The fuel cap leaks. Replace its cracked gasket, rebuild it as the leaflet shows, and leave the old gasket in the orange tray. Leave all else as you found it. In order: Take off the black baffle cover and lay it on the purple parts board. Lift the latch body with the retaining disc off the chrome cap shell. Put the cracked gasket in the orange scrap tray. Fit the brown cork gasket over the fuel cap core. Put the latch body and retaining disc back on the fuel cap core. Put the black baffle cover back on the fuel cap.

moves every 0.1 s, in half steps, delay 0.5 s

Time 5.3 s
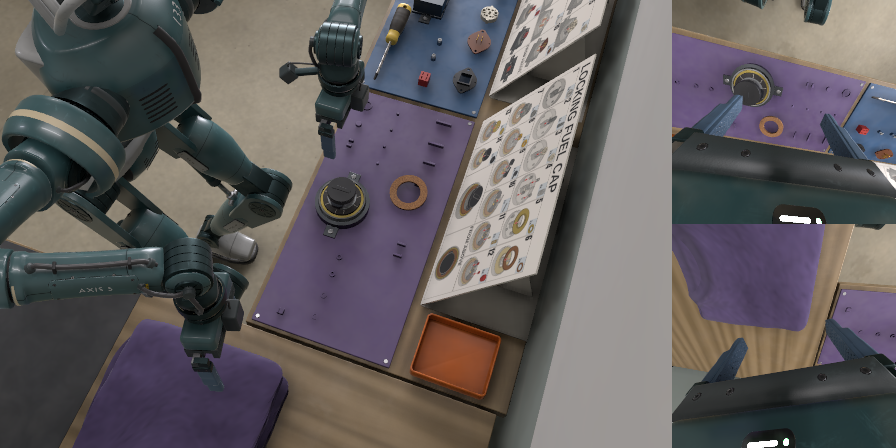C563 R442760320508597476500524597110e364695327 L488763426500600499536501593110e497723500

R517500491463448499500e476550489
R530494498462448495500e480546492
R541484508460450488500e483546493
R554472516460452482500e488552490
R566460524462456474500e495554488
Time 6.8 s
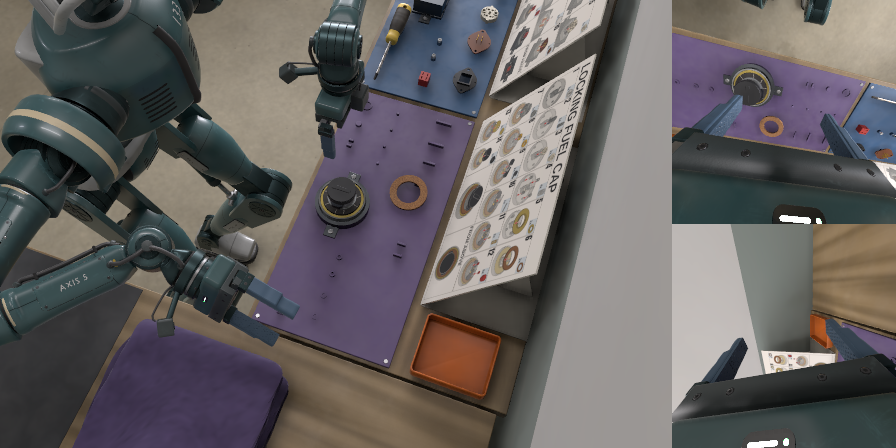C563 R474736333593515466481598490110e354730320 L488763426500600499536501593110e497723500

R488478636473442477500e537522494
R479496634471444485500e537514494
R472516627467446492500e539510495
R468532620462450495500e541508496
R468548605456456499500
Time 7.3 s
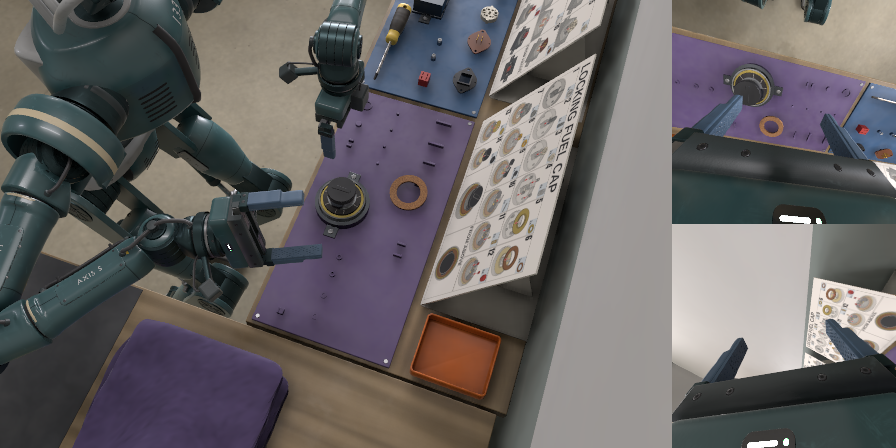C563 R479719364597480513523595478110e363738318 L488763426500600499536501593110e497723500

R469562591455462503500e540502498
R473572575453468505500e540504498
R478578558450474506500e542500500
R485578542450480506500
R492578527450486506500
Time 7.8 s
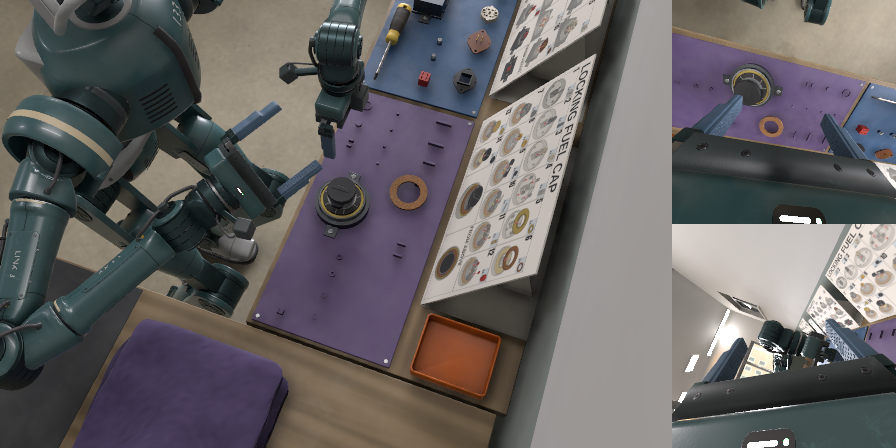C563 R472722399575483563547582467110e374741317 L488763426500600499536501593110e497723500

R498574512453492505500
R502566499453498503500
R509560490456502499500e530484503
R513552483459504498500e529480502
R518544476461508499500e527482502
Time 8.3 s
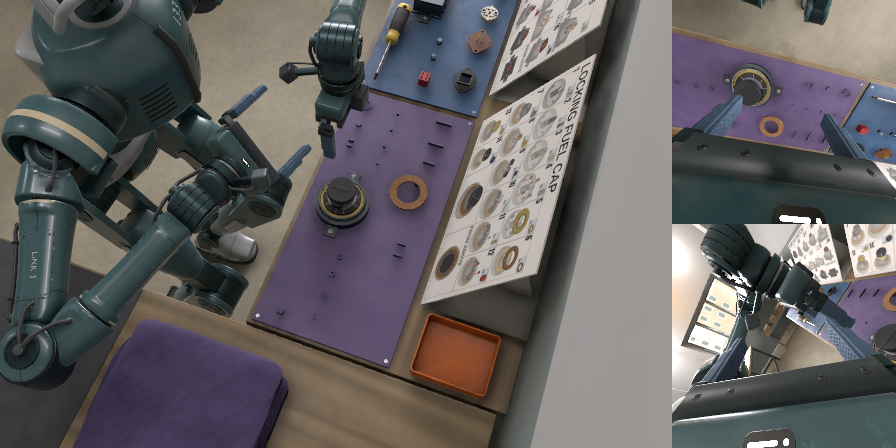C563 R466745416555524580555562443110e385740317 L488763426500600499536501593110e497722500

R520534475465510498500e525484501
R521526473470510495500e522482504
R521520473473510494500e518484503
R518514474475510494500e516486503
R518508476479510494500e516488503
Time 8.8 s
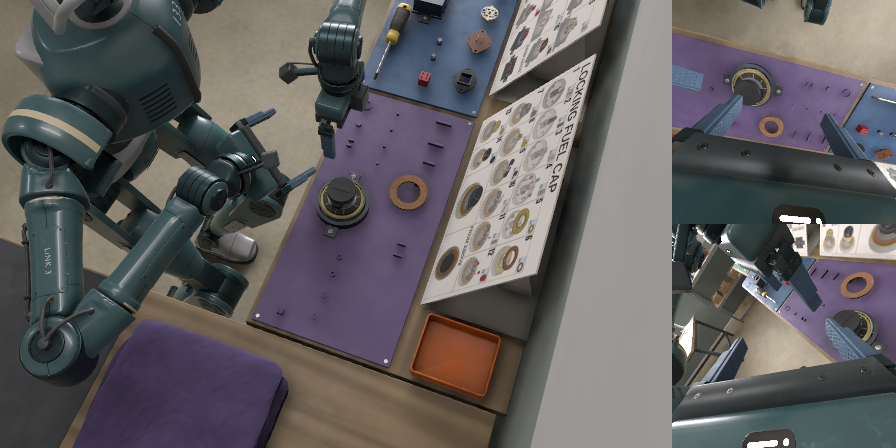C563 R468759413556551565554537424110e393736318 L488763426500600499536501593110e497723500

R515506479483508493500e513490506
R513504483487506494500e511492505
R510502486489506497500
R507500490492504498500
R504500495497502497500
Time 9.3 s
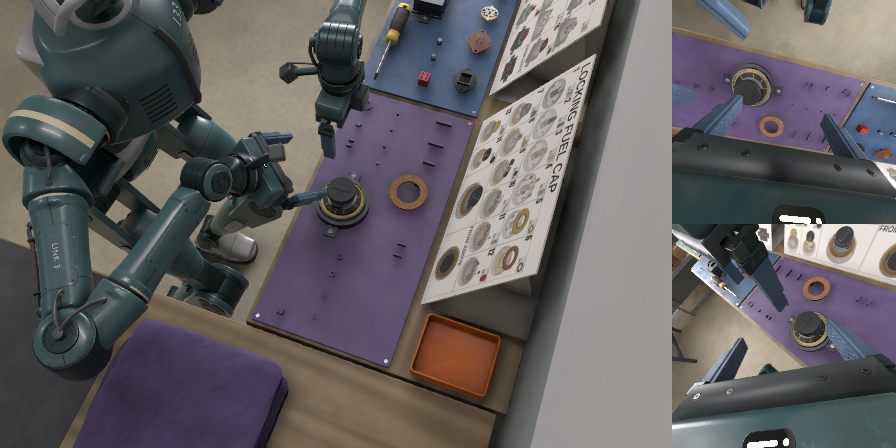C563 R474765406564563543547512413110e398732319 L488763426500600499536501593110e497722500

hold
R500500500
hold
hold
R498512499500500500482 L499502498500492500460
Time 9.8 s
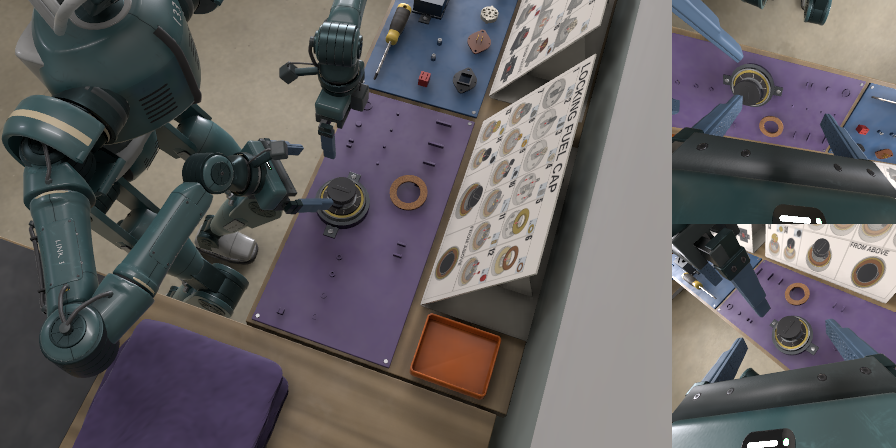C563 R477766402569564533543500410110e400731319 L488763426500600499536501593110e497723500

R498530501 L500506494500482500460
R495556503 L500510487500470500464
R496574505499500502500e507534504 L499514483500458500500
R508570507 L499516481500450500500
R520558508 L500516479500448500500
R522540509 L500516479500448500500
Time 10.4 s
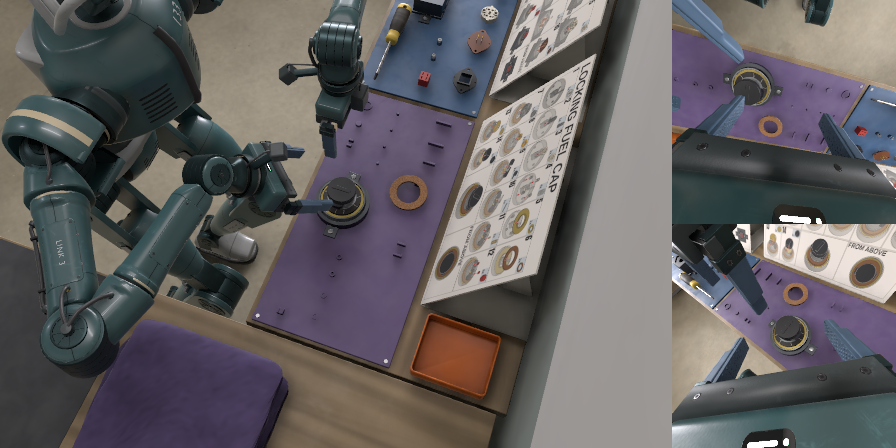C563 R476769402569564533543500410098e400733319 L488764425500600499530501595096e497723499

R517520505 L499516481500450500500
R510508503 L498516480500450500500
L498516480500448500500
L499516481501448498500
L500516479501448498500
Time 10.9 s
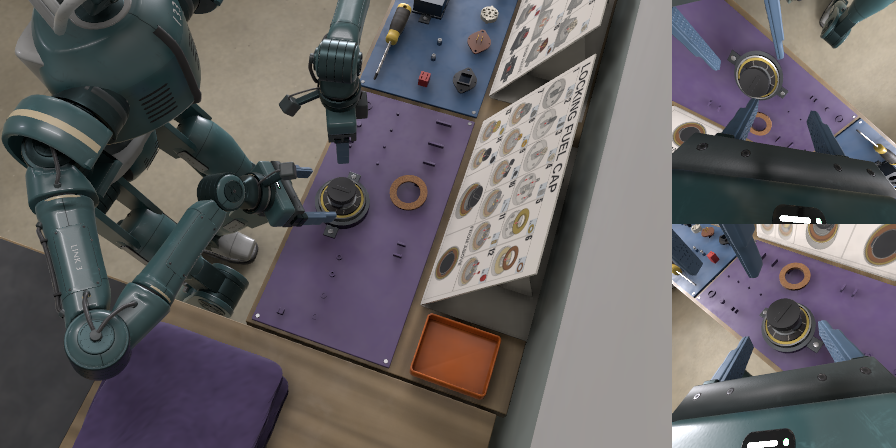C563 R479786404569565533543500410092e404742321 L488768420500600500485500599069e497723494

L498516479500448500500
L498516480500448500500
L499516481500448500500
L499516481498448499500
L499516481498450499500
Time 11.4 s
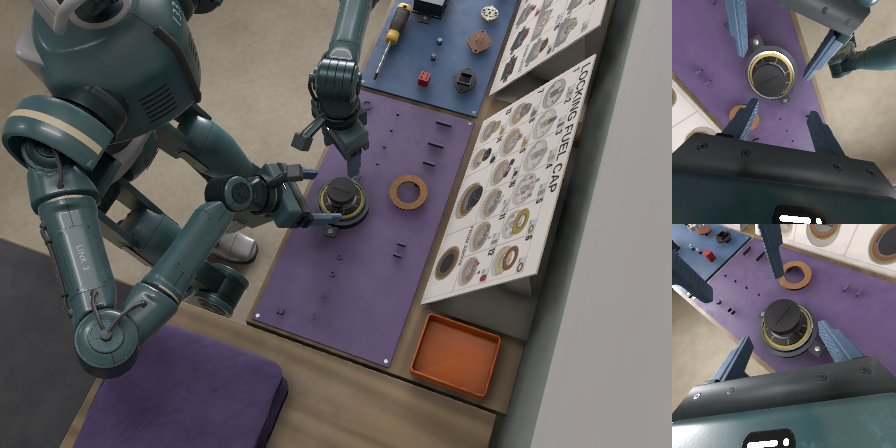C563 R480787405569565533543500410092e405743322 L487772414500600500440500580069e496725489

L499518483500452500500
L500526487500466500500
L500532492500482500500
L499528496500492500500
L499520498
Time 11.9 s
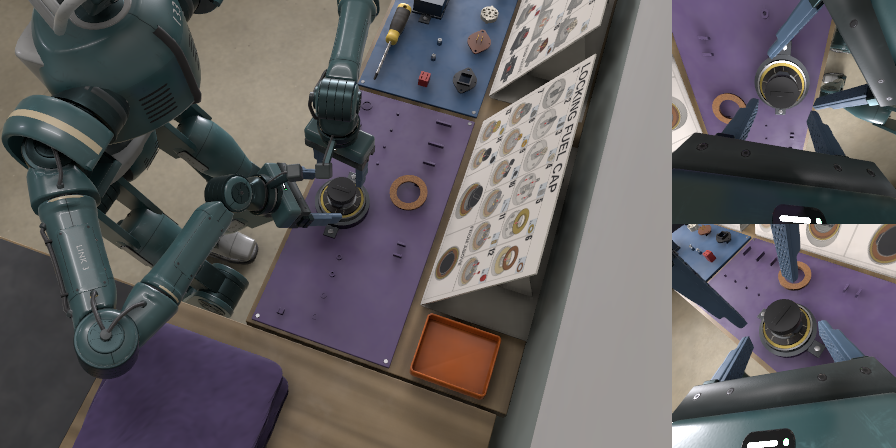C563 R480787405569565533543500410092e405743322 L487777409500600500407500538069e495726484

L500512500
hold
hold
hold
hold
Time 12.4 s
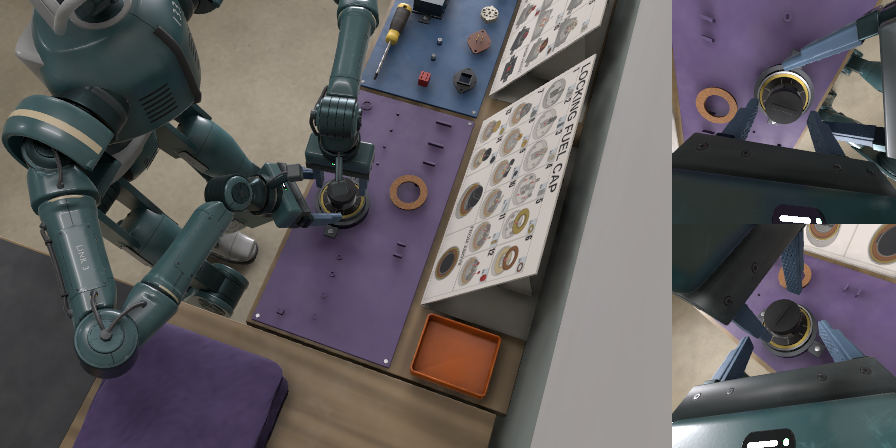C563 R480787405569565533543500410092e405743322 L487784407500600500403500525069e495730482

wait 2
R508506502500502500490 L498506499500500500494
R515512505 L498512499
R519514506 L500514500
R517516505500500500494 L501510498
R511518503
R506518502 L500502500500500500460
R502514501 L500500500500500500460
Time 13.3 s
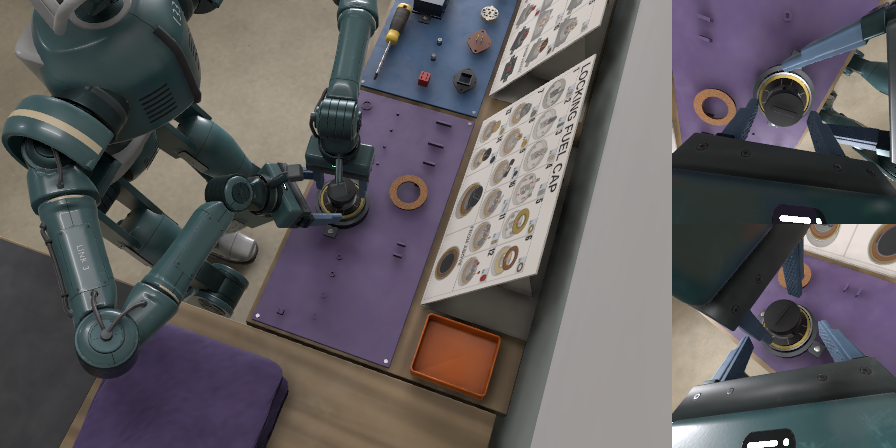C563 R481788405569565532542500409085e407744322 L487785407500600500403500525064e495731482

R500514500 L500500500500500500460
L500500500500500500490
L500500500500500500490
L500500500500500500490
hold
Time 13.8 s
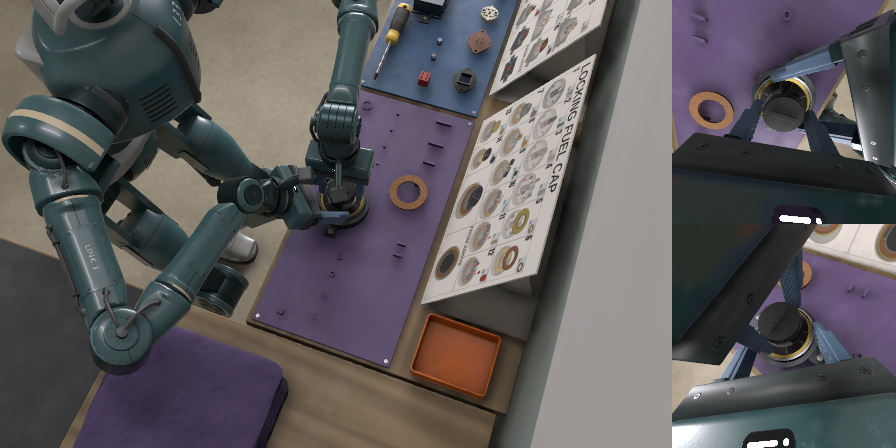C563 R485792406569565532542500409076e409747324 L487787407500600500403500525053e495731482

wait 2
L500496500
L500490500
L500486500
L500480500
L500486500
L502488501
L500488500
L500490500
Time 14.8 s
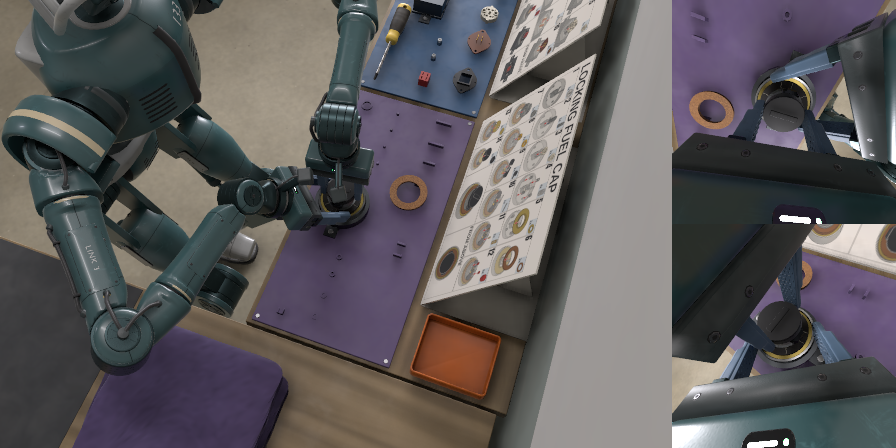C563 R485792406570564532542499409076e408747324 L487786407500600500403500525053e495731482

hold
hold
hold
L512500495
L525500487
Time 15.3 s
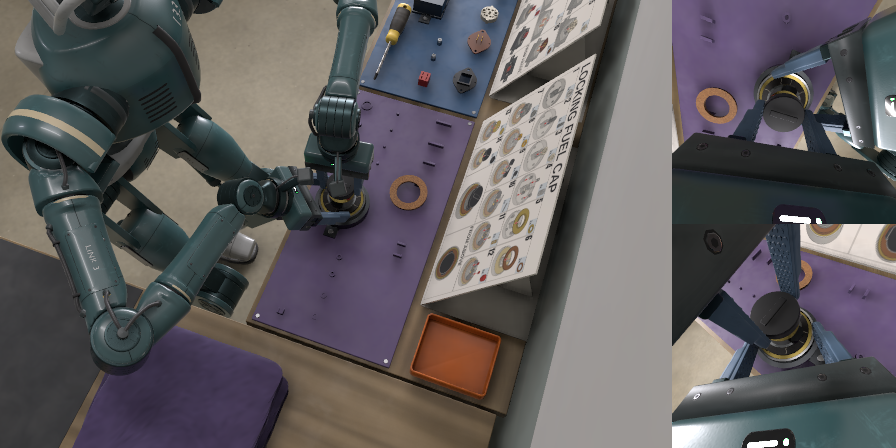C563 R485792406570564532542499409076e408747324 L487782407500600500403500525053e495729482

L545500476
L562502467
L575502460
L580506457
L565526465
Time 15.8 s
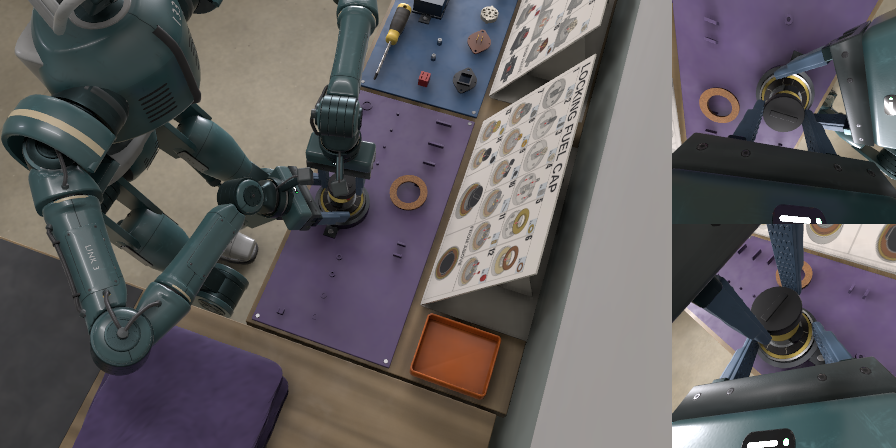C563 R485792406570564532542499409076e408747324 L489781406500600500403500525053e495729481

L542546479
L522558490
L507562496
L502550499
L500532500
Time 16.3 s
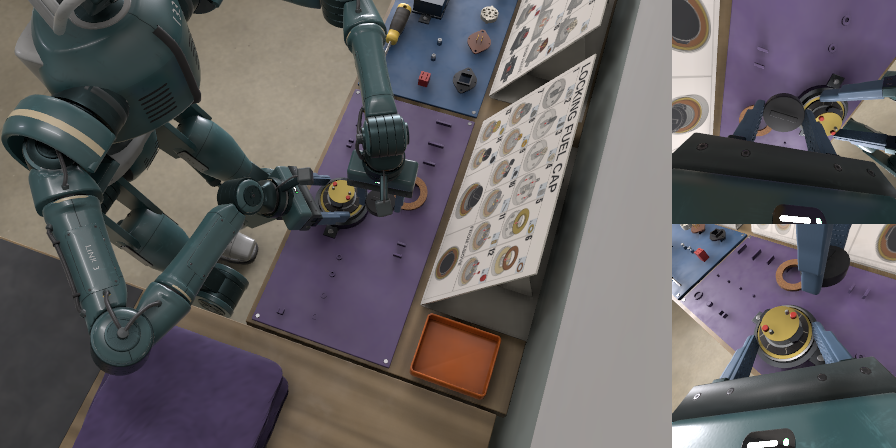C563 R485792406570564532542499409076e408747324 L507784396499600500403499525053e490730469

L500520500
L500514500
hold
L501502498500500500511
hold
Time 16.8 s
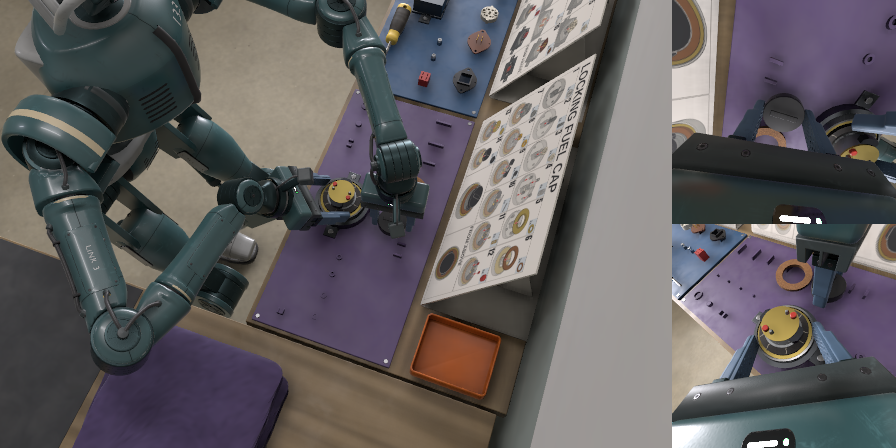C563 R485792406570564532542499409076e408747324 L510797394500600500403500525053e489737466

hold
hold
hold
hold
L500488500
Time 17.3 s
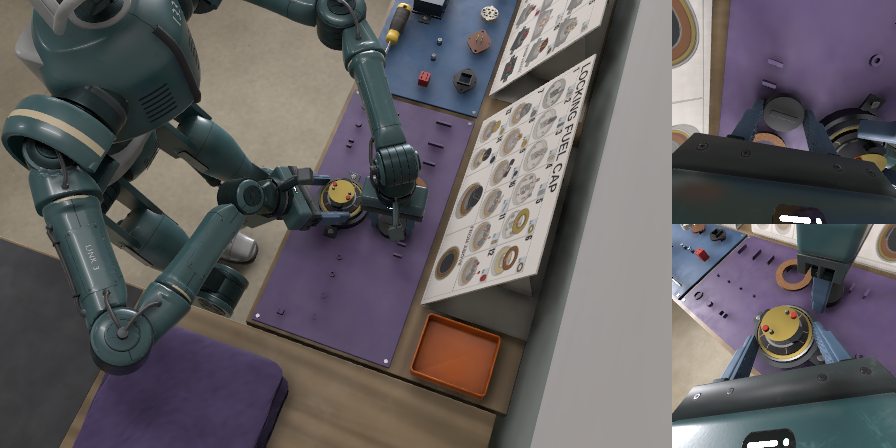C563 R485792406570564532542499409076e408747324 L510799394500600500403500525064e489738466

L500472500
L500446500
L495428503
L470432516
L440452532
L422476543
L415494546
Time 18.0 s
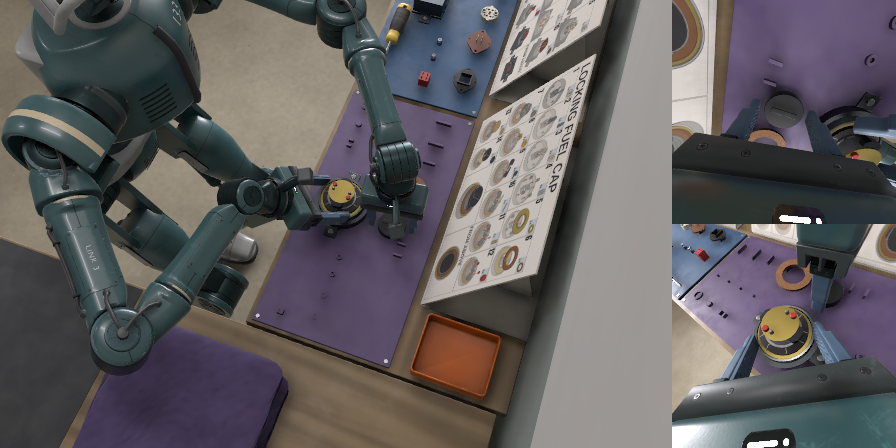C563 R485792406570564532542499409076e408747324 L510792394500600500403500525064e489735467

L428512539
L448522528
L473532515
L490538505
L499532502
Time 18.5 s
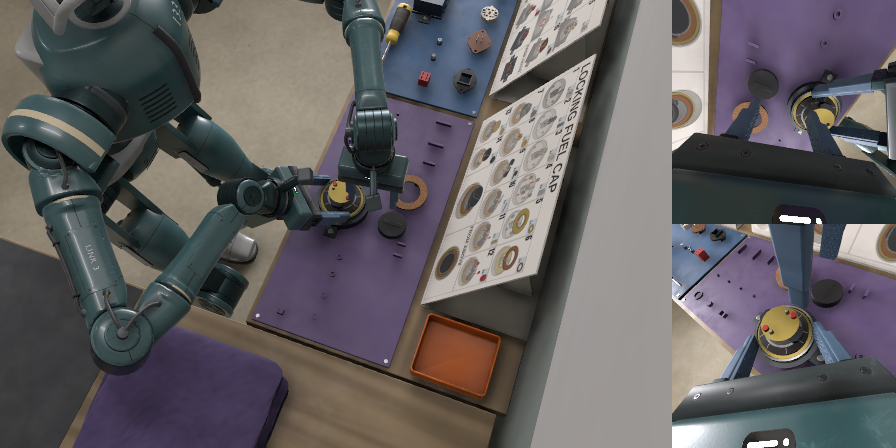C563 R485792406570564532543499409076e408747324 L494781403501600500403501525064e494729478

L500520500
L501510498
hold
hold
L500500500500500500460
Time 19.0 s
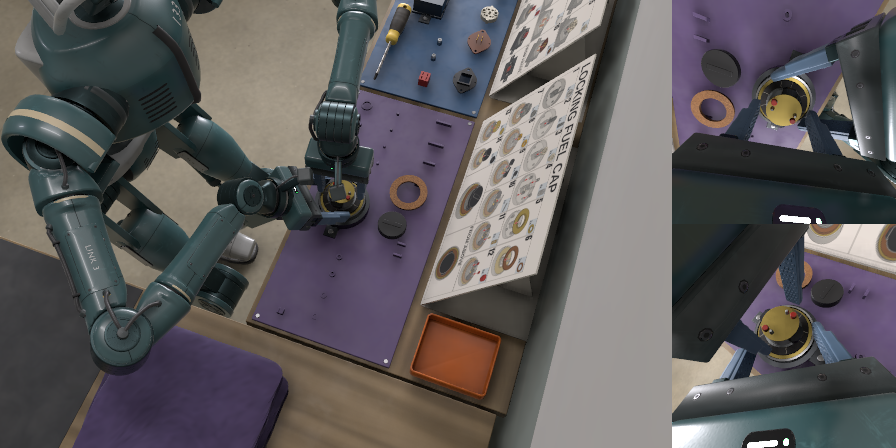C563 R485792406570564532542499409076e408747324 L487788407500600500403500525064e495732482

L500500500500500500460
L502500501500500500460
L502500501500500500460
L500500500500500500490
L500500500500500500490
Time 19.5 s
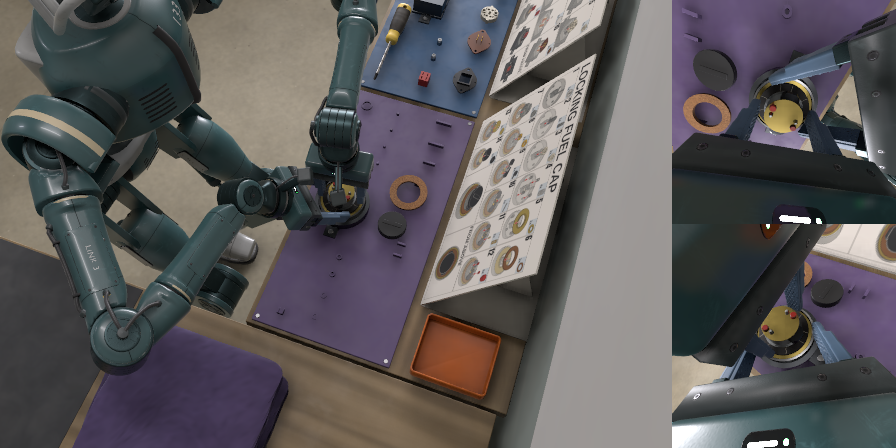C563 R485792406570564532542499409076e408747324 L487790407500600500403500525060e495733482

L500500500500500500490
hold
hold
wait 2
L500492500e502490501
L500484500e499486502
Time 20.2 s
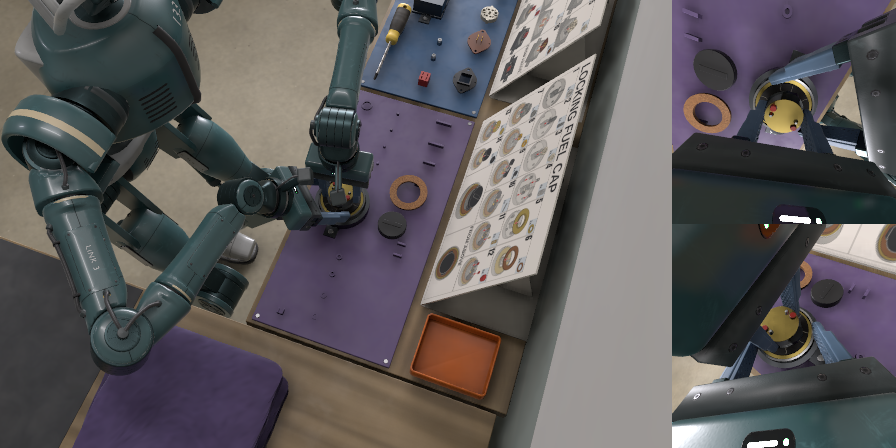C563 R485792406570564532542499409076e408747324 L487790407500600500403500525048e495733482

Re502496499 L500470500e498480499
L500462500
L501462498
L500472500
L502484501
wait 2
L501500498
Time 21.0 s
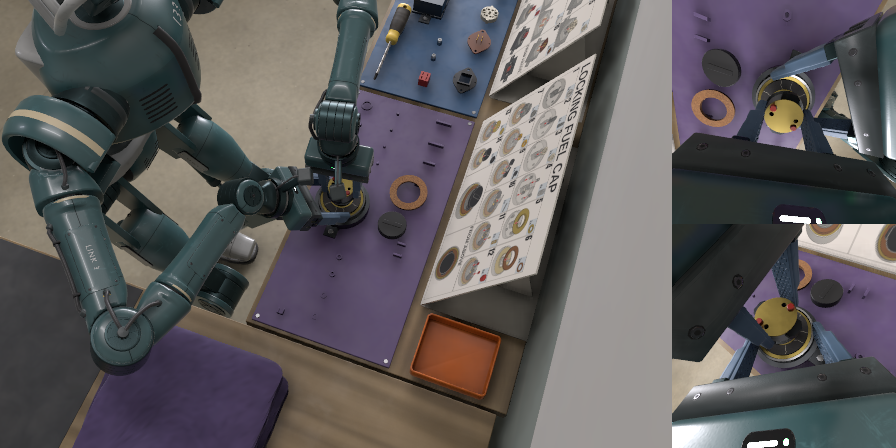C563 R485792406570564532542499409076e409746324 L487783407500600500403500525048e495728482

hold
hold
L505494512
R498510499499500502506 L511490526
R498502499 L520486550
R501494498499500504500 L528486573
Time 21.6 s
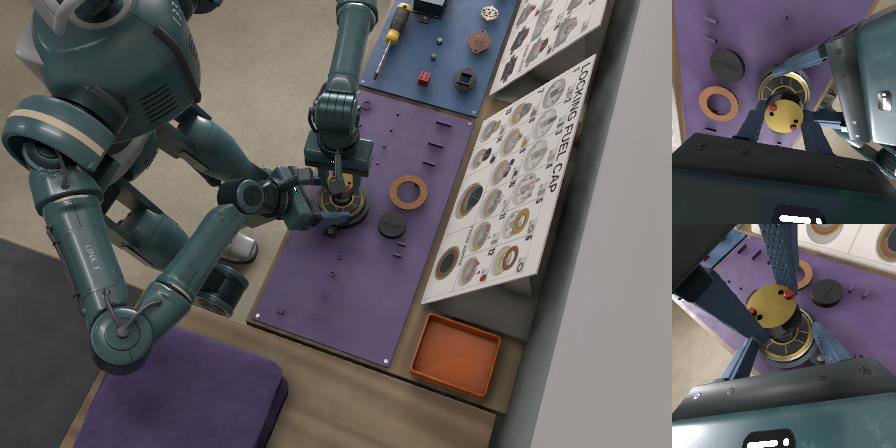C563 R485792406570564532542499409076e409746324 L487781407500600500403500525048e495727482

R506482502498498508500 L534490589
R507484504494498513500 L535496598
R509490505490496520500 L537498601
R510498507486494525500 L539498599
R512500508486494527500 L539500599
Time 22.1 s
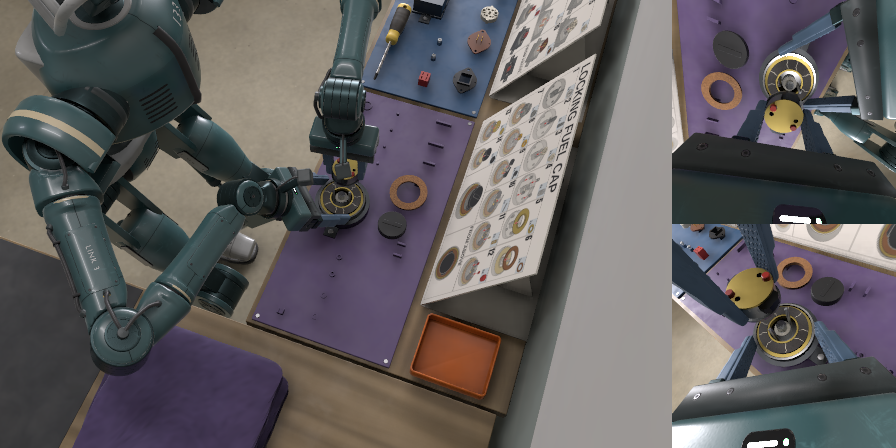C563 R485792406569564532543500410082e409746324 L491778417500600500403500525048e497726493

R513502506486494525500 L537500601
R507504504490496518500 L537500599
R503506503495498509500e516486509 L537498599
R502504501499498504500 L534498594501500502500
L532498583e467498561
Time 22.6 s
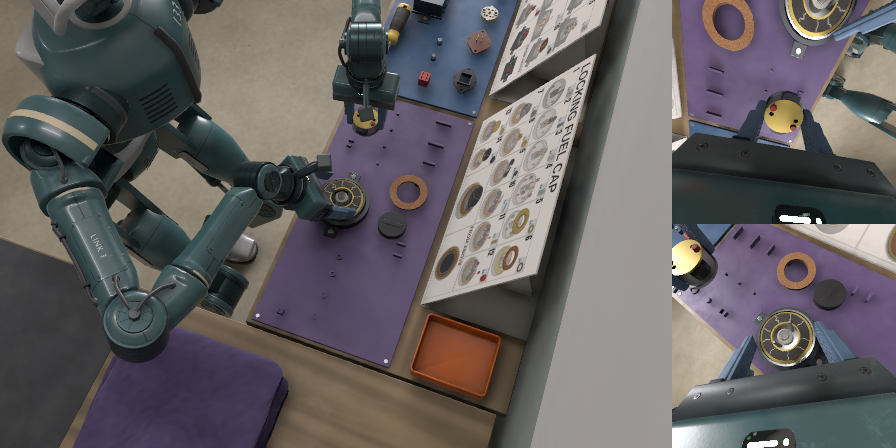C563 R488789407554579528546500411082e419736328 L501778445500600499403501525048e495728520

R500500500 L522500559e475496543
L514498538
L506498516
hold
hold
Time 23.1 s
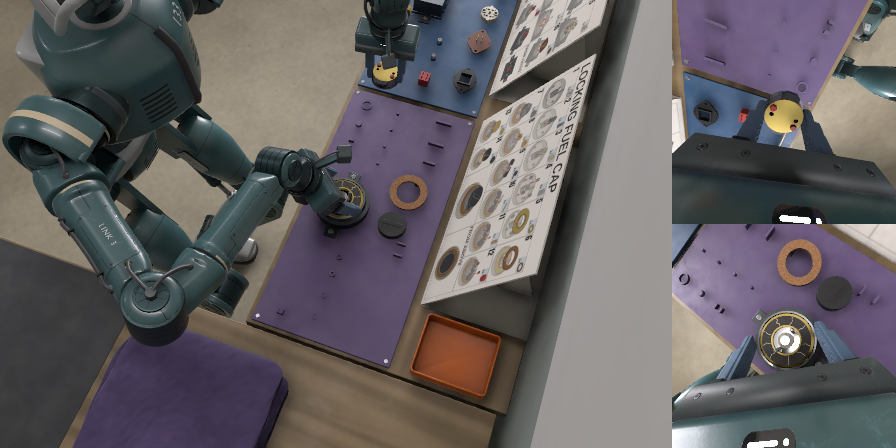C563 R489790408546585526549500413082e424733331 L511778470499600500403499525048e486729541

hold
hold
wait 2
R499506498
R499510498
R498512499
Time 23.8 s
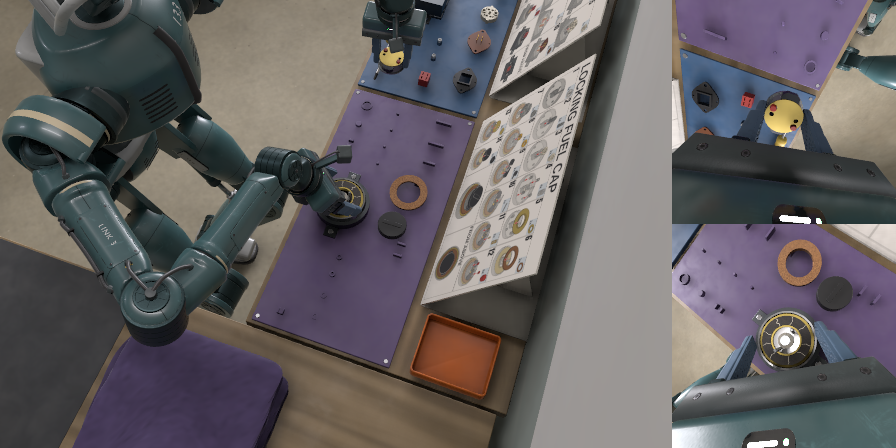C563 R489790408546585526549500413082e424733331 L513778475500600500403500525048e484729544

R500510500
R500506500
hold
hold
R500504500500500500473
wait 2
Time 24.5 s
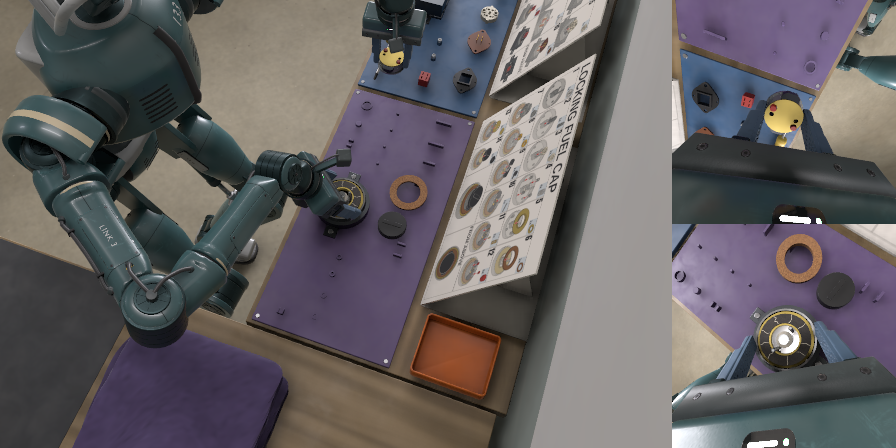C563 R489793408546585526549500413082e423734331 L512778475500600500403500525048e484729544

hold
hold
hold
hold
hold
R498496501
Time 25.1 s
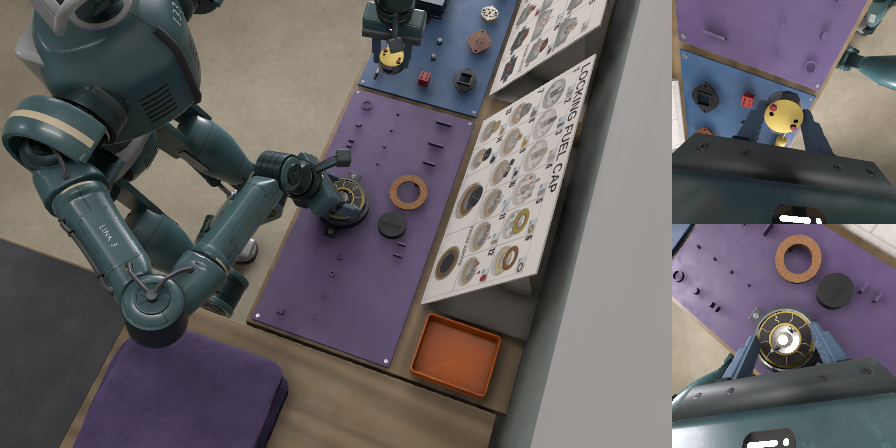C563 R489793407547585525549499413071e423734331 L513778475500600500403500525048e484729544

R496490501
R498476501
R501462498
R503448489
R506444473500502500500
R514464439500504500500
R521490408500506500500e450490472
R525502395500506500500
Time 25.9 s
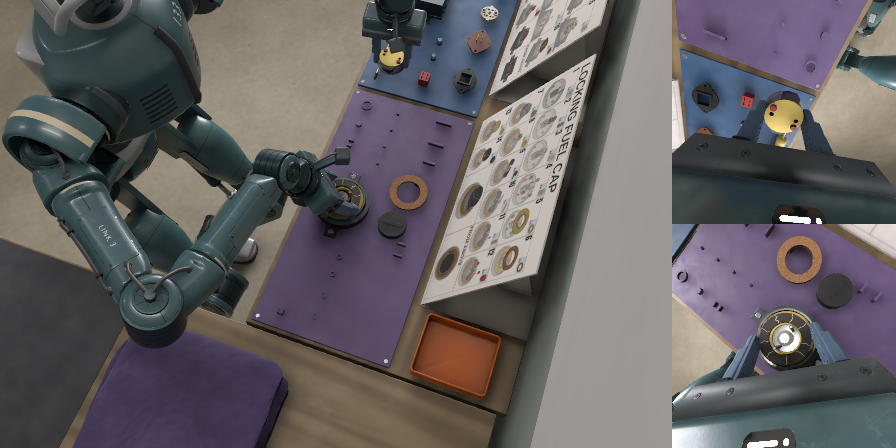C563 R488789408546585526549500413070e423732330 L513778475500600500403500525048e484729544

R526502393500506500500
R526502393500506500500
R526502393498508499500
R529504396498508499500
R535506398500506500500
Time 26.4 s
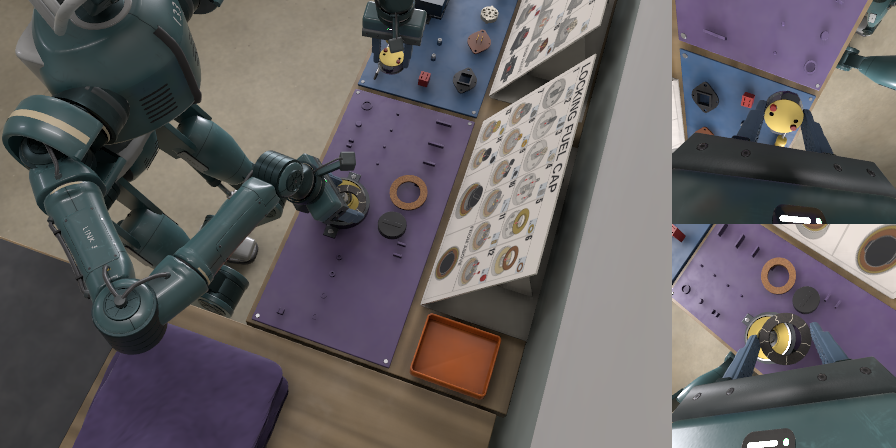C563 R492780392547585524546500411070e412728324 L513778475500600500403500525048e484729544

R544506403500506500500
R551506407498506499500
R564510419e540504518
R577512431e563506527
R589516445
